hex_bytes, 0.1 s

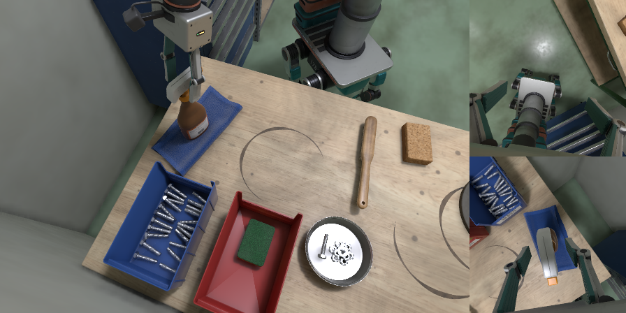R -133 496 391, -18 97 -18, -70 0 71, 70. L 622 458 673, 0 100 0, -91 0 -40, 144. Camera 709, -3 92 39, 100 3 0

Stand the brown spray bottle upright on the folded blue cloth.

80D80174580080080082F800800800800800800000
